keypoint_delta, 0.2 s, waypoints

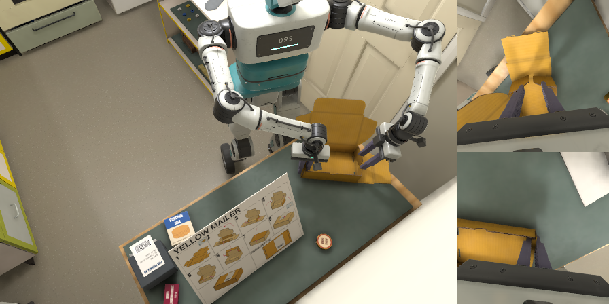R 262 1126 542, 0 100 0, -99 0 10, 9. L 486 1078 558, -26 97 2, -10 -1 -100, 46. Base. Camera 1961, -2 87 49, 100 3 0

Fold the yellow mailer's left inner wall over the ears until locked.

R502505500496499500505499499 L496493496498502500503500509 B500500500
